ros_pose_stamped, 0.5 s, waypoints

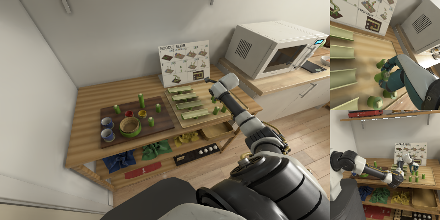R 450 -637 886, 0 -1 -100, 64 -77 1, 25, tips 15 25 124, 24 64 126, 6 66 125, -10 40 59, -21 40 53. Base. Head -29 47. Camera 76 -45 1451, 57 -32 -75, -48 -88 1
pose: {position: {x: 0.4503, y: -0.6371, z: 0.8857}, orientation: {x: 0.940, y: 0.341, z: 0.000, w: 0.003}}
gripper: {position: 0.0249}
thumb: {thumb_x: 0.0149, thumb_y: 0.0249, thumb_z: 0.1242}
index: {index_x: 0.0239, index_y: 0.0640, index_z: 0.1256}
middle: {middle_x: 0.0060, middle_y: 0.0655, middle_z: 0.1252}
ring: {ring_x: -0.0097, ring_y: 0.0399, ring_z: 0.0588}
little: {little_x: -0.0212, little_y: 0.0399, little_z: 0.0529}
base: {forward: 0.0000, left: 0.0000, turn_left: 0.000}
head: {pan: -0.499, tilt: 0.819}

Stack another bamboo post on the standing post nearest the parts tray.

pose: {position: {x: 0.4897, y: -0.5207, z: 0.9155}, orientation: {x: 0.940, y: 0.342, z: -0.001, w: 0.002}}
gripper: {position: 0.0095}
thumb: {thumb_x: 0.0169, thumb_y: 0.0364, thumb_z: 0.1217}
index: {index_x: 0.0229, index_y: 0.0577, index_z: 0.1238}
middle: {middle_x: 0.0060, middle_y: 0.0612, middle_z: 0.1236}
ring: {ring_x: -0.0097, ring_y: 0.0412, ring_z: 0.0566}
little: {little_x: -0.0213, little_y: 0.0413, little_z: 0.0514}
base: {forward: 0.0000, left: -0.0001, turn_left: 0.000}
